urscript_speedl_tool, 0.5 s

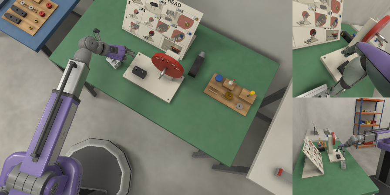R -139 1074 545, 13 98 16, 99 -12 -6, 93, tips 15 -10 122, 24 104 119, 6 105 123, -9 32 78, -18 32 70. Base. Camera 1201, -1 96 27, 100 1 0

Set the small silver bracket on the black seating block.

speedl(in_tool([0.014, -0.073, 0.024, -0.03, 0.05, 0.72]), a=5)
rq_move(0)
set_thumb([0.000, 0.000, 0.000])
set_index([0.000, 0.000, 0.000])
set_middle([0.000, 0.000, 0.000])
set_ring([0.000, 0.000, 0.000])
set_little([0.000, 0.000, 0.000])
set_base([0.000, 0.000, 0.000])
